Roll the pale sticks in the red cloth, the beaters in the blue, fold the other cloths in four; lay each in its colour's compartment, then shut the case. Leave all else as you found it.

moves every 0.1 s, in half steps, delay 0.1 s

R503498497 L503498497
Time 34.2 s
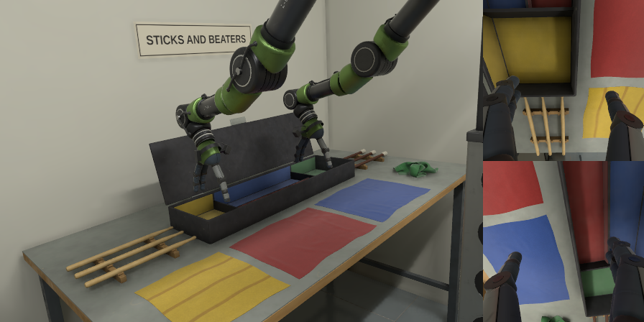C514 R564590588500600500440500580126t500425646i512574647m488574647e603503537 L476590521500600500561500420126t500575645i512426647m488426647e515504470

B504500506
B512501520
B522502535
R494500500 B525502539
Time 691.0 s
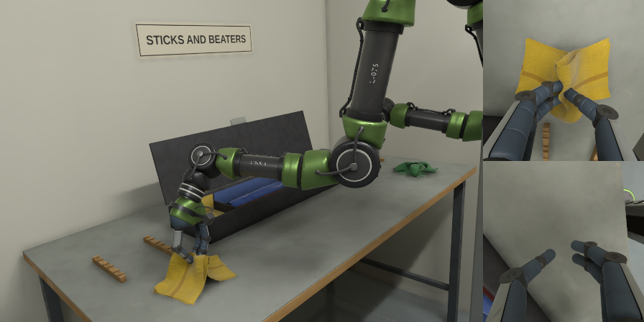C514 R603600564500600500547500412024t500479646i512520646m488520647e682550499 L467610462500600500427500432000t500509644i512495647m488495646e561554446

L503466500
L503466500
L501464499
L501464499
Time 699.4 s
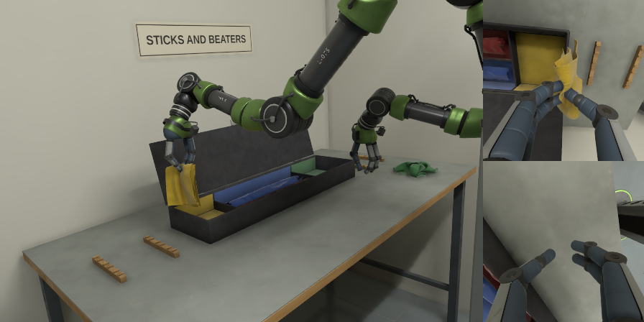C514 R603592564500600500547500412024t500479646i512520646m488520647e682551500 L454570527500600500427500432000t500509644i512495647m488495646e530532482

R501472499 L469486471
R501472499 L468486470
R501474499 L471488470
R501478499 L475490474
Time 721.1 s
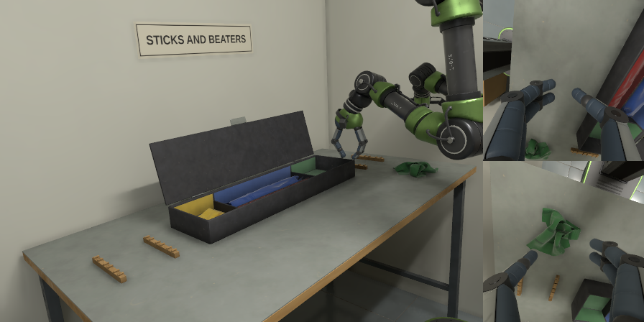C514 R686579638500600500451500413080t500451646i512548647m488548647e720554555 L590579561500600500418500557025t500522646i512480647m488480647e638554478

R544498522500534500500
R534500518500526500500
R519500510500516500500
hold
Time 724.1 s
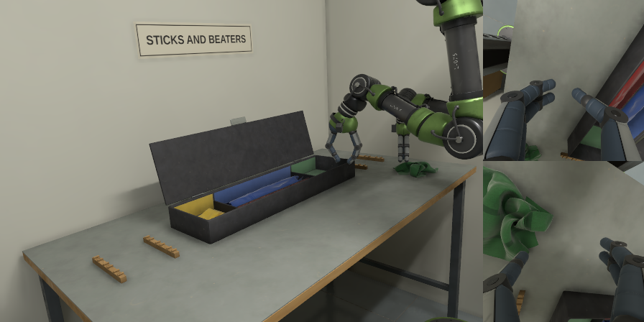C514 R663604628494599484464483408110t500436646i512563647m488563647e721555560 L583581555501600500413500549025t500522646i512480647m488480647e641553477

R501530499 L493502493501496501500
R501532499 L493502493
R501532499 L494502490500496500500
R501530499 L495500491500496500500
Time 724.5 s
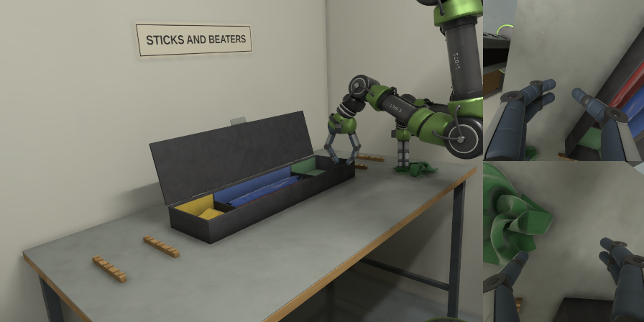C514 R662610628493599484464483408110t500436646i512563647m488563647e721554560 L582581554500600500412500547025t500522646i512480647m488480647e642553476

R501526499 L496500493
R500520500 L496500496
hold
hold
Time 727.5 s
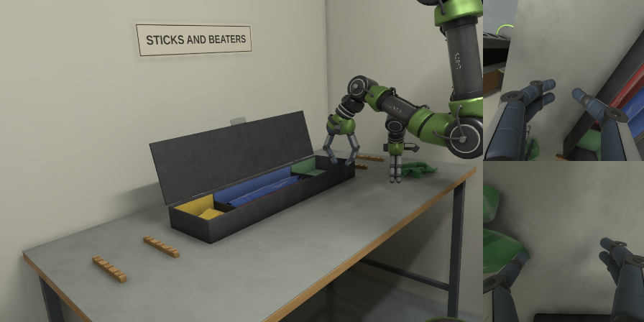C514 R648619612494599485464483408110t500436645i512563647m488563647e721555564 L581581552500600500411500545025t500522646i512480647m488480647e642553476

R472498469t500500501
R478500472
R481500479
R491500487
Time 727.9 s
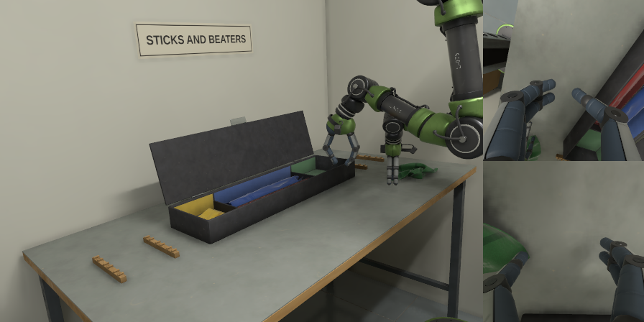C514 R644619607494599485464483408110t500435645i512563647m488563647e720555566 L581581552500600500411500545025t500522646i512480647m488480647e642553476

hold
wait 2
R496500496
R489500488 L500498497
R481500479500498500500
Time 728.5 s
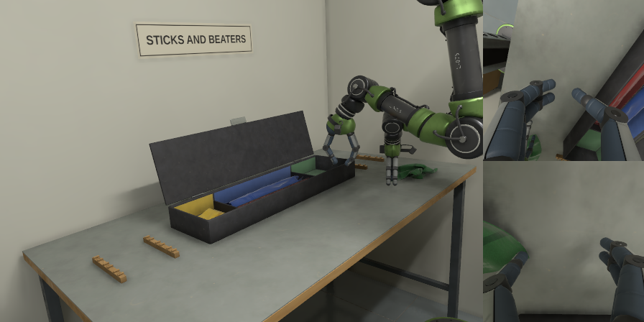C514 R643619606493599484464483408111t500435645i512563647m488563647e720555566 L581582552500600500411500545025t500522646i512480647m488480647e642553476

R476500473500496500500 L499498496
R472500471 L496500496
R471500470499496501500t500502500 L496500496
R469498471499496501500 L496500496
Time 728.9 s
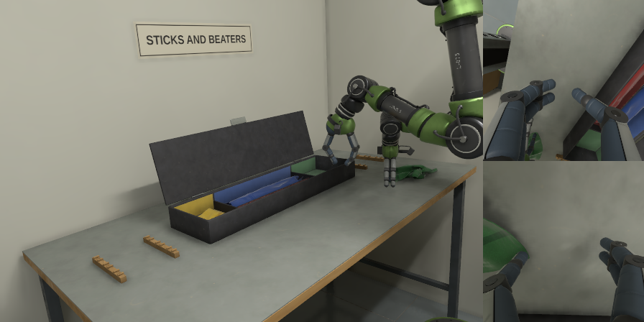C514 R638619602494599485465484408111t500435645i512563647m488563647e717555567 L580581552500600500411500545025t500522646i512480647m488480647e643553476

R469500471500494503500 L498498494
R468500473500494503500 L498498494
R468500473500494503500 L498498494
R465498475499494501500 L498500494
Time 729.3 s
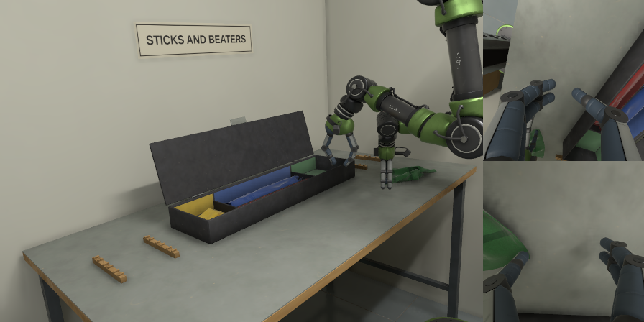C514 R634619598494599485468484407109t500437645i512563647m488563647e715555568 L580581551500600500411500546025t500522646i512480647m488480647e643553477

R465500475499494501500t500500501 L498500494
R466500477500494500500 L498500494
R466500477501494501500 L498498494
R466500477500492503500 L498498494
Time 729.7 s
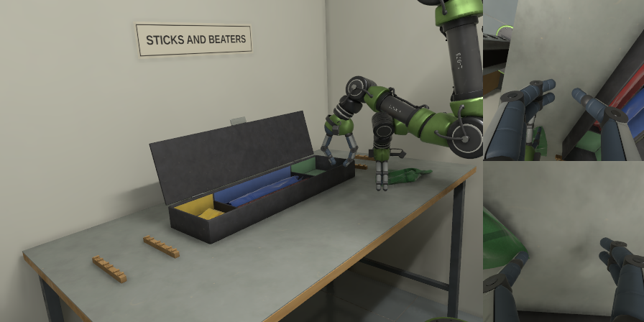C514 R627619593494599485472484405110t500436646i512563647m488563647e709555570 L579582550500600500411500545025t500522646i512480647m488480647e643553477

R464500478500492503500t500501500 L498498494
R464500478499492501500
R464500478499494501500 L497500497
R463498477499494501500 L496500496
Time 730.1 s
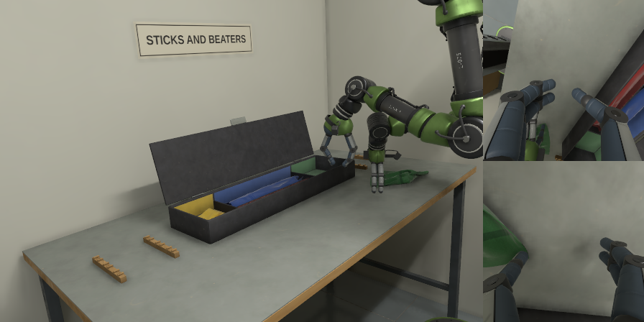C514 R621619590494599485476484404110t500436646i512563647m488563647e704555570 L578581550500600500411500545025t500522646i512480647m488480647e644553477

R466500477500494503500
R471500480500494503500 L499498496
R478500485 L500498497
R488498492499496501500
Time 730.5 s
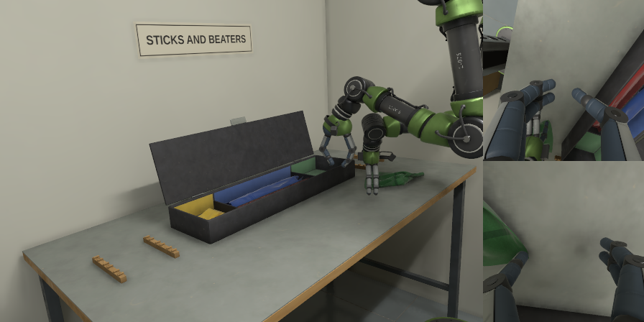C514 R615619586493599485479484403110t500436646i512563647m488563647e700555570 L577582549500600500411500545025t500522646i512480647m488480647e644553477

Rt500501500
hold
R501500499500500500500
hold
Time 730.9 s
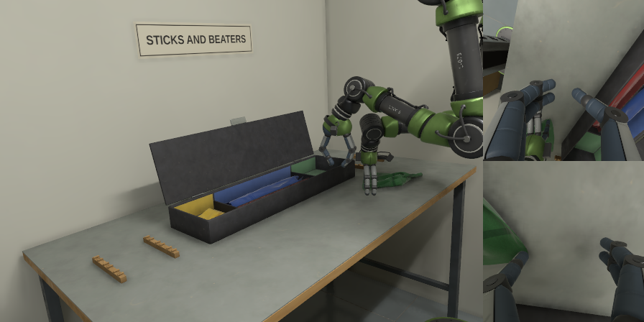C514 R613619585493599484481483403109t500436646i512563647m488563647e700555570 L577581549500600500411500545025t500522646i512480647m488480647e644553477

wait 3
Rt500500499
hold
hold
Rt500499501
hold
Rt500500501
hold
R503494500
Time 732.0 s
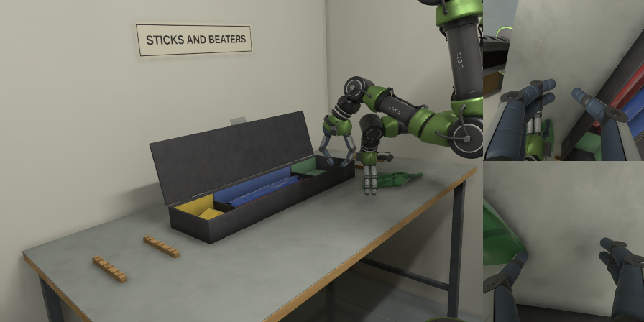C514 R613619585494599485481484403110t500436646i512563647m488563647e699555570 L577581549500600500411500545025t500522646i512480647m488480647e644553477

R503486500
R504472502
R504456502
R505446503
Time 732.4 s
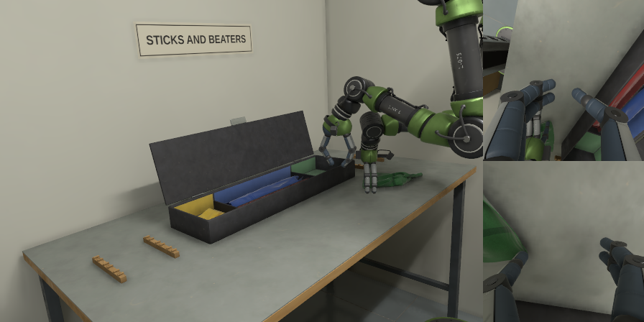C514 R614615585494599484481483403110t500436646i512563647m488563647e700555570 L577581549500600500411500545025t500522646i512480647m488480647e644553477

R505442503
R515444511
R526446523501500499500
R540454536504498499500
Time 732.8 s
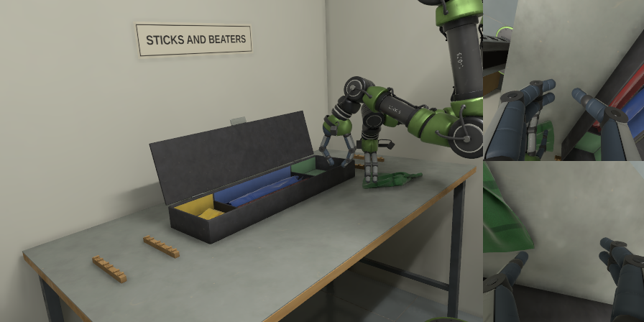C514 R615606587493599485481484403110t500436646i512563647m488563647e701555570 L577582549500600500411500545025t500522646i512480647m488480647e644553477

R552462547506498498500 L504498499
R559470555506496498500
R560474556506496498500
R560476556506496498500
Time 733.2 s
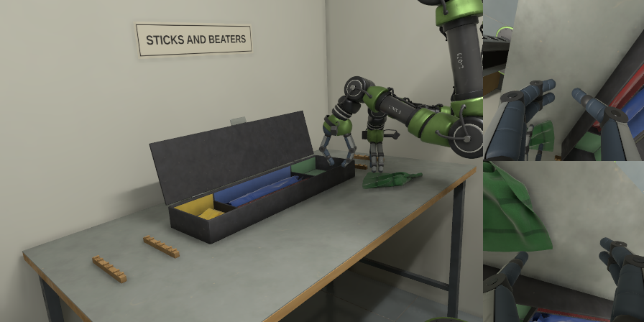C514 R624600596495599487482487402110t500436646i512563647m488563647e708555570 L578581549500600500411500545025t500522646i512480647m488480647e644553477

R560476556506498498500
R562476558506498498500
R562476558507498496500
R562476558509498498500
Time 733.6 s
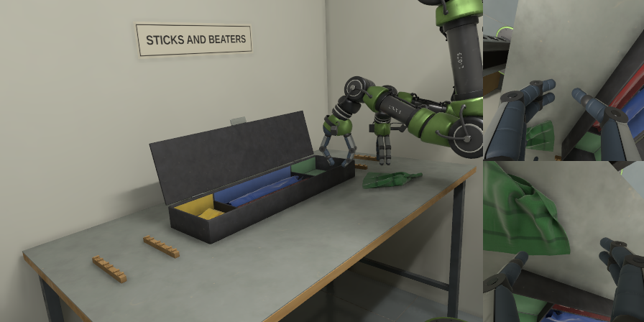C514 R635596606496599490484490402110t500436646i512563647m488563647e714555568 L578581549500600500411500545025t500522646i512480647m488480647e644553477

R560476556509496498500
R560476556
R560476556506496498500
R560476556507498496500
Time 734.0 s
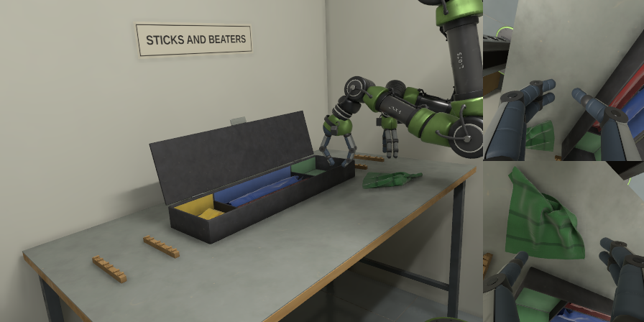C514 R644592615497600493485493401110t500436646i512563647m488563647e718555566 L578581549500600500411500545025t500522646i512480647m488480647e644553477

R560476556507498496500
R560476556509498498500
R562474558507496499500
R556478552506496498500
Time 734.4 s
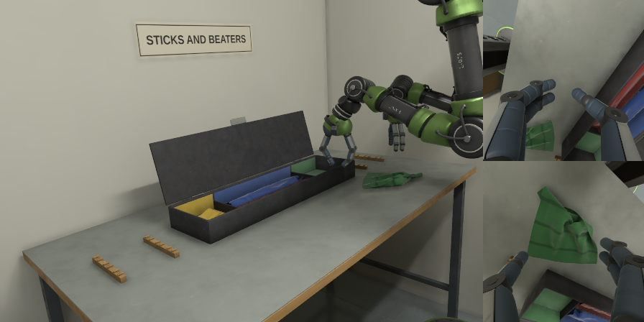C514 R654588625499600497487497401110t500436646i512563647m488563647e721555563 L578581549500600500411500545025t500522646i512480647m488480647e644553477

R546480542506498498500
R531486529
hold
hold
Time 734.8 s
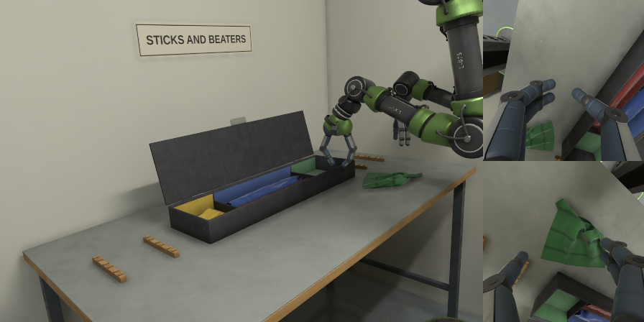C514 R661585633500600500488500401110t500436646i512563647m488563647e721555561 L578581549500600500411500545025t500522646i512480647m488480647e644553477

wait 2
R501500499
hold
R499500501500498500500t500508500i500492500m500493500 L505502503t500501500i500499500m500499500
R496502504500494500500t500511500i500488500m500489500 L511504512500498500500
R491506508500490500500t500511500i500488500 L521510524
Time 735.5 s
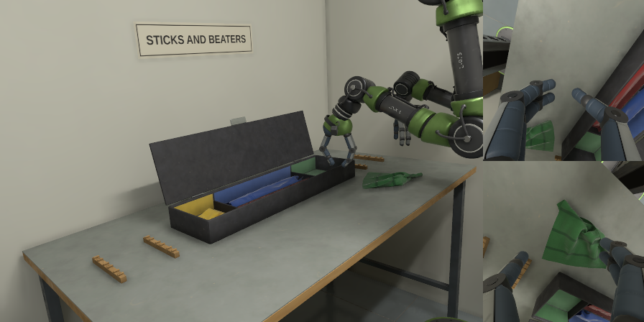C514 R661585633500600500489500401103t500440646i512559647m488560647e721555561 L578582549500600500411500545025t500522646i512479647m488479647e644553477

R488512513500486503500t500511500i500488500m500490500 L532514536501498499500
R483514517500484503500t500511500i500488500m500489500 L540520545501498499500
R482514519500482503500t500511500i500488500m500489500 L544522549
R482514519500480503500t500511500i500488500m500489500 L545522551501498499500
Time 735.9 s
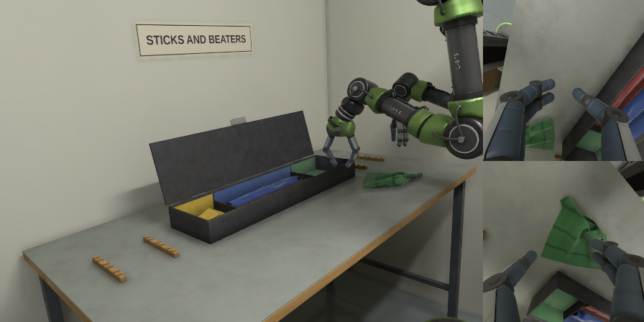C514 R659587635499600500495500400079t500452646i512546647m488549647e720555561 L582584555501600501410500544027t500522646i512479647m488479647e641553476

R481516517500480503500t500511500i500488500m500489500 L545520551503498497500
R481516517500480503500t500512500i500488500m500488500 L544520552503498497500
R479514519500480503500t500512500i500488500m500488500 L544520552503498497500
R482514519500480503500t500513500i500489500m500487500 L545522551503496497500
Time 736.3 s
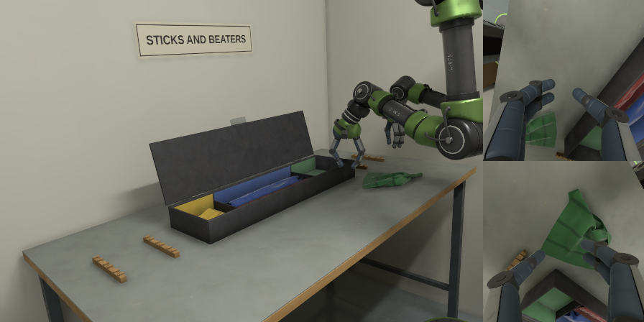C514 R655590639498600499509499400048t500467646i512531647m488534647e717555563 L590588565502600502410501543027t500522646i512479647m488479647e636554479

R482514519500482503500t500506500i500495500m500493500 L544522549
R482514519500482503500t500506500i500496500m500494500 L544522549
R481514517500480503500t500503499m500497499 L544520549501498499500
R481514517500480503500t500508497i500494498m500494498 L545520551503498497500
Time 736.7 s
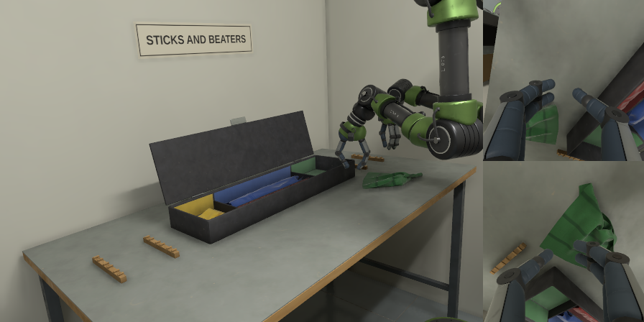C514 R652593642497600498518499402031t500476646i512523647m488525647e715555565 L597592573502600502409501542027t500522646i512479647m488479647e633555483

R482516519500480503500t500501500i500499500m500498500 L545520551
R482514519500482503500m500499500 L544520549503498497500
R482514519500480503500 L544520549
R481514517500480503500 L541522549503496497500
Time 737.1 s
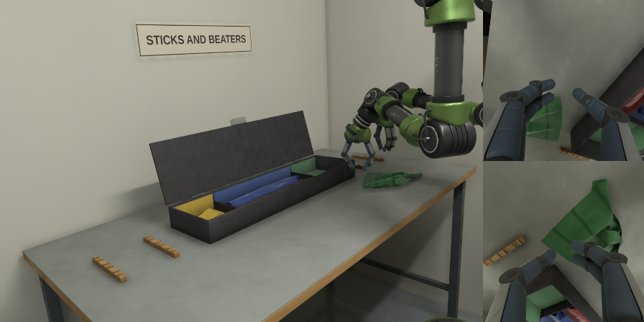C514 R649595645496600497530499405024t500479645i512520646m488521646e713555567 L604595582503600504409502541027t500523646i512479647m488479647e631555489

R481516517499480501500 L540522548
R481516517500482503500 L537524542
R482518516500484503500 L533524537500498497500
R485522513500486503500 L529526533
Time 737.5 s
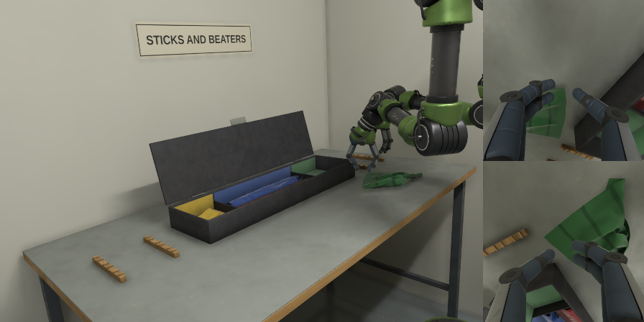C514 R645599649495600496542498409026t500478646i512521647m488521646e710555570 L612600591504600505408502539027t500522646i512479647m488479647e630555497

R488524511499488501500 L524526530501498499500
R491526508500490500500 L521526524
R493528504 L517526519
R494530502501496501500 L515526516
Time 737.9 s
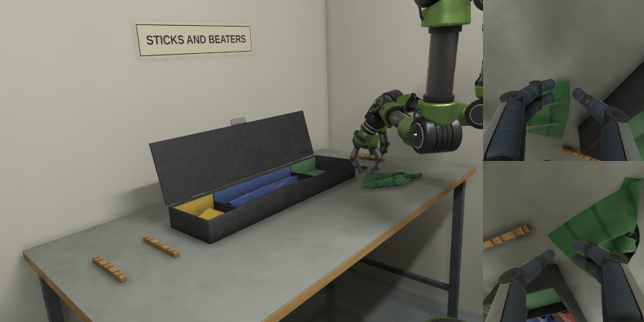C514 R642603651495600495548498413026t500478646i512521647m488521646e709555572 L616605596505600505408503538027t500522646i512479647m488479647e630555501

R496532501 L515526516
R497530500 L515524516500498500500
R499530499500498500500 L516524518
R499528499 L513522515
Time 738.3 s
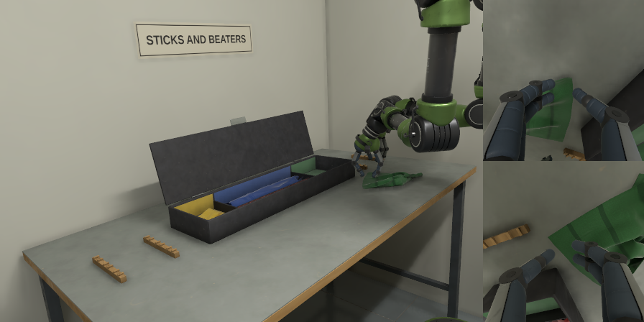C514 R642608651495600495550498413026t500478646i512521647m488521646e709555572 L618609599505600505408503538027t500522646i512479647m488479647e631555503

R499524499 L511518512
R499516499 L508512509
R499506499
hold
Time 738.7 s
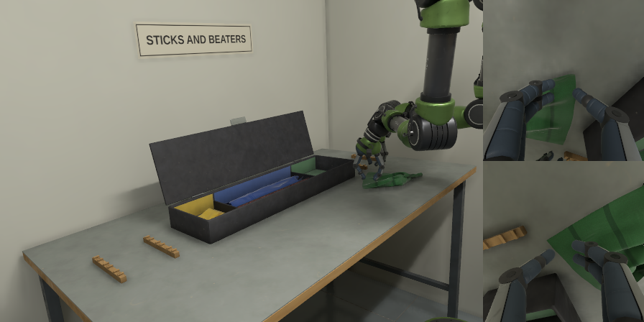C514 R641613652495600495550498414026t500478646i512521647m488521646e708555573 L620612602505600505407503537027t500522646i512479647m488479647e631555507

hold
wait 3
R500498497 L499500496
hold
hold
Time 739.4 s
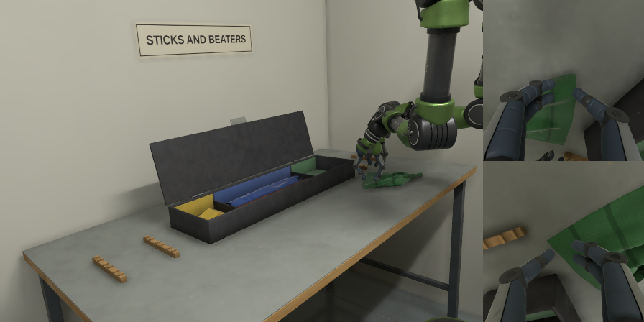C514 R641613652495600495550498414026t500478646i512521647m488521646e708555573 L620613602505600505407503537027t500522646i512479647m488479647e631555506

R500498497 L499498499
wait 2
R500502497 L501502501
R500506497 L503506503500498500500
R501514499 L505512506
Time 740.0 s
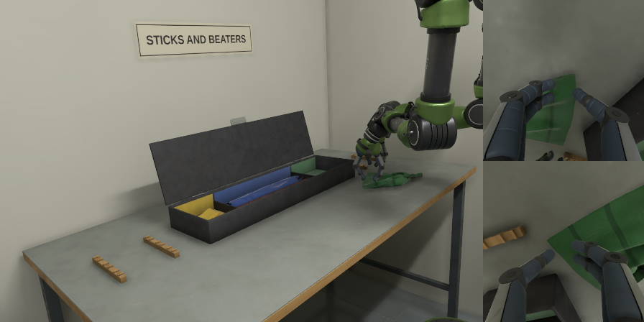C514 R641613651495600495550498414026t500478646i512521647m488521646e708555573 L620613602505600505407503537027t500522646i512479647m488479647e631555507

R501518499 L505516509499496501500
R501520499 L505518512
R501520499 L504518510499496501500
R501518499 L504518507
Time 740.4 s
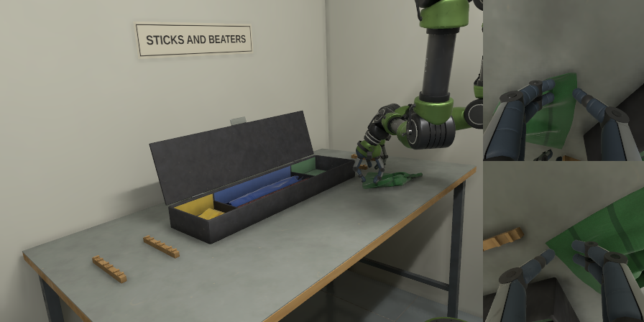C514 R641616651495600495550498414026t500478646i512521647m488521646e708555573 L621616604504600504407503536027t500522646i512479647m488479647e631554509

R501516499 L504518504
R501514499 L503516503500498500500
R500514497 L503514503
R500514497 L501514501
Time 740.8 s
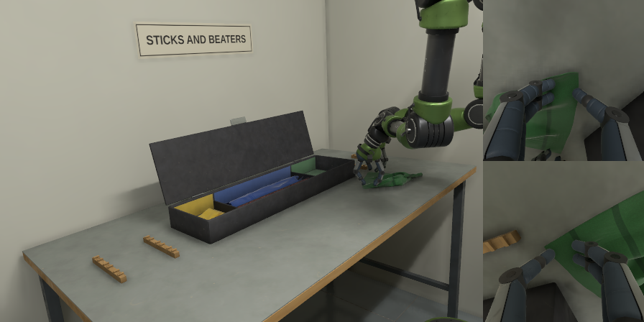C514 R641619652495600495550498414026t500478646i512521647m488521646e708555573 L621619605504600504406503534027t500522646i512479647m488479647e631554511

R500512497 L500514500
R501510499 L500512500
R501508499 L500508497
L500504497
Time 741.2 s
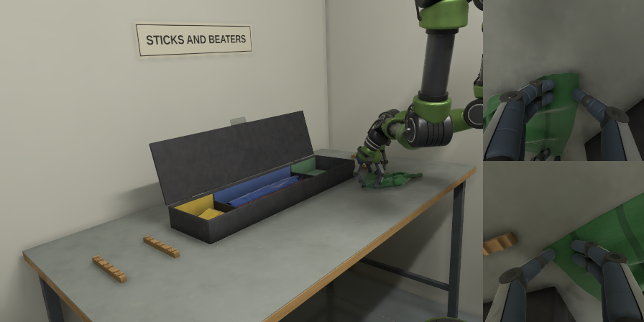C514 R641621652495600495550498414026t500478646i512521647m488521646e708555573 L621621606504600504406503534026t500522645i512479647m488479647e631554512

Rt500499500
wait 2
Rt500505500i500495500m500496500 Lt500495500i500506500m500505500
hold
Rm500496500 Lt500495500m500505500
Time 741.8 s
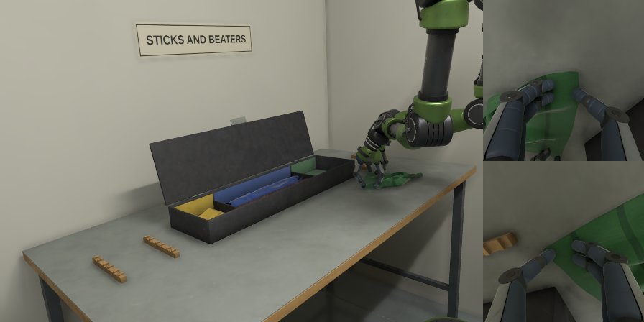C514 R641621652495600495550499414025t500479645i512521646m488521646e708555573 L621621606504600504406502534025t500522645i512479647m488479647e631554512

Rt500505500i500495500m500496500 Lt500495500i500505500m500506500
Rt500504500i500496500m500496500 Lt500495500i500505500m500505500
R500502497t500504500i500496500m500496500 Lt500495500i500505500m500506500
Rt500504500i500496500m500495500 Lt500495500i500505500m500506500
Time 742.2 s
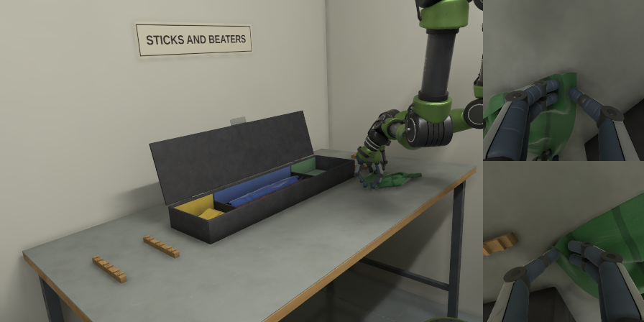C514 R641621652495600495550499414013t500485645i512515646m488516646e708555573 L621621606504600504406503534012t500515645i512486647m488486647e631554512

Rt500504500i500496500 Lt500496500i500505500m500506500
Rt500504500i500496500m500495500 Lt500496500i500505500m500506499
Rt500504500i500496500m500495500 Lt500496500i500505500m500506499
Rt500504500i500496500m500495500 Lt500496500i500504500m500506500
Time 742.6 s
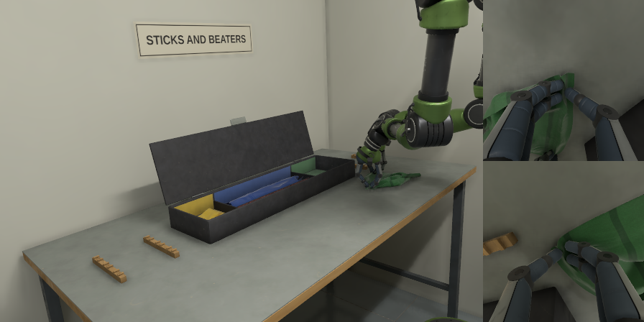C514 R641621652495600495550499414004t500490645i512510646m488511646e708555573 L621621606504600504406503534001t500510645i512492646m488493647e631554512

Rt500504500m500495500 Lt500495500i500505500
Rt500504501i500496501m500495500 Lt500499500i500505500m500506500
Rt500504501m500495500 Li500503500
Rt500501500i500495500m500494499 Lt500487494i500510496m500512495
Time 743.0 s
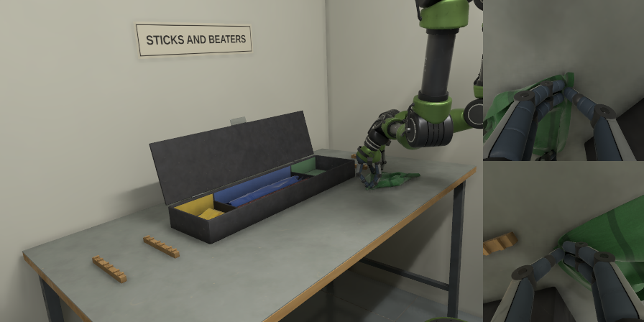C514 R641621652495600495550499414000t500493646i512507646m488507647e708555573 L621621606504600504406502534000t500509647i512493647m488495648e631554512

Rt500500499i500493499m500493499 Lt500476487i500517491m500519489
Rt500508496i500494497m500493497 Lt500468480i500523486m500525484
Rt500520490i500487493m500485492 Li500522487
Rt500529482i500480488m500479487
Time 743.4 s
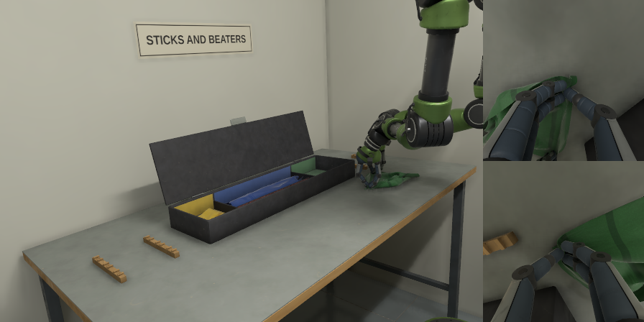C514 R641621652495600495550499414000t500493646i512505647m488505648e708555573 L621621606504600504406502534000t500508645i512497646m488497647e631554512

Rt500531480i500477487m500476485 Lt500471482m500524486
Ri500478488m500476486
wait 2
R501500499 L500500497
R501496499 L502496496
R501490499 L500490497
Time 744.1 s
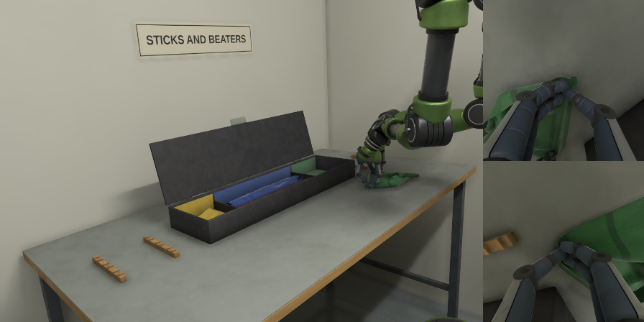C514 R641621652495600495550498414000t500495645i512504646m488505647e708555573 L621621606504600504406503534000t500508645i512497646m488496647e631554512

R500484497 L499484496
R500478497 L499480496
R502478496 L499478496
R500478497 L500478497
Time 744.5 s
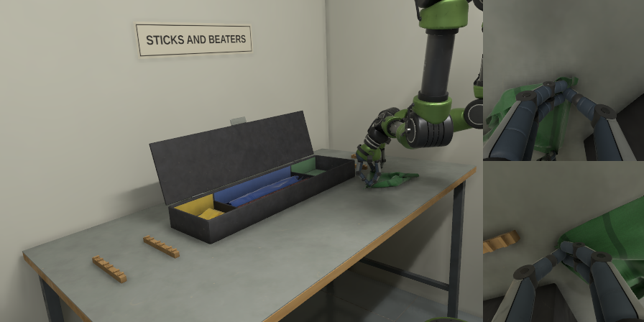C514 R641619651495600495550498414000t500495645i512504646m488505647e708555573 L621619605504600504406503534000t500508645i512497646m488497647e631554512

R500480497 L500480497
R500482497 L500484497
R501486499 L500486497
R501492499
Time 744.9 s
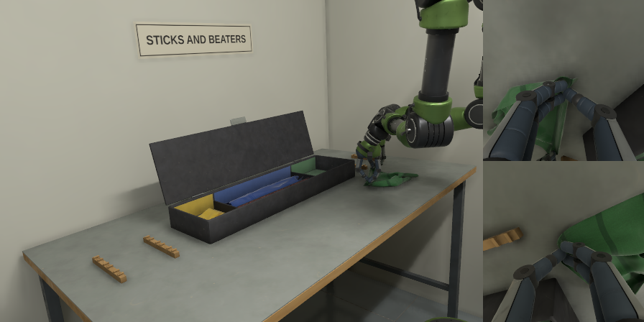C514 R641616651495600495550498414000t500495645i512504646m488505647e708555572 L621616605504600504406503534000t500508645i512497646m488497647e631554511

hold
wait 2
R500492494 L499492496500502500500
R502484490501498499500 L498486494500504500500
R504474483 L496476490501506501500
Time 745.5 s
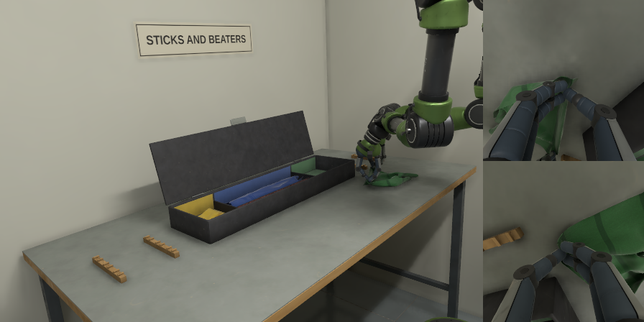C514 R641615651495600495550498414000t500495645i512504646m488505647e709555572 L621615605504600504406503535000t500508645i512497646m488497647e631554511

R506468479501496499500 L494468487500508503500
R506464476 L494464484500510503500
R506462476501496499500 L492462485499510501500
R506462476501496499500 L492462485500510500500
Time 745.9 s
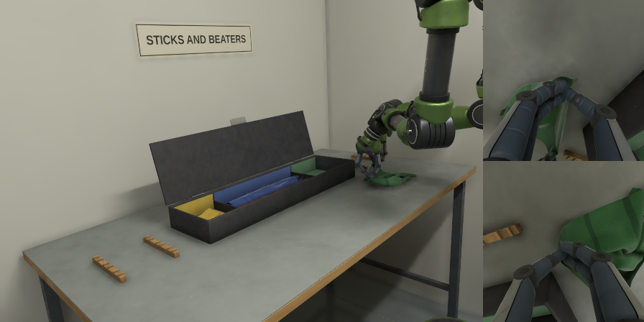C514 R642609648496600496552499415000t500495645i512504646m488505647e711555570 L620609603503600503408502539000t500508645i512497646m488497647e631554508

R509462476501496499500 L494460487500510500500
R507462478501496499500 L492462485500510500500
R507460478501496499500 L494462484499510501500
R506460476501496499500 L494462484499510501500
